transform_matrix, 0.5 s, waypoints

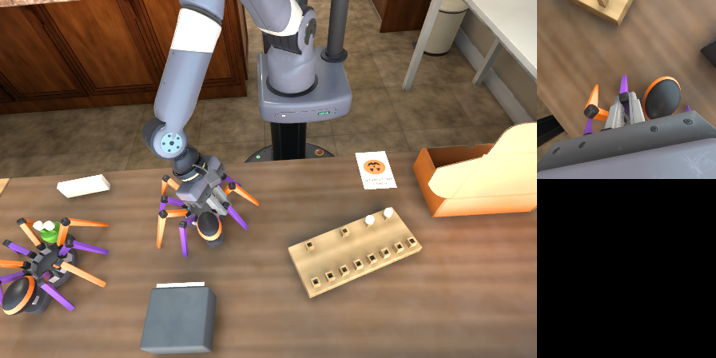R 496 -200 75, 15 34 -93, 90 -43 0, 12. Base. Camera 876 -66 687, -59 -3 -80, 4 100 -7
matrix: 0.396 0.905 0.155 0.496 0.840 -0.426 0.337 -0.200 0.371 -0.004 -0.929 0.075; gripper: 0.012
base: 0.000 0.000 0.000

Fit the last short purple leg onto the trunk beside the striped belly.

matrix: 0.398 0.905 0.150 0.497 0.843 -0.426 0.330 -0.200 0.363 -0.005 -0.932 0.074; gripper: 0.027
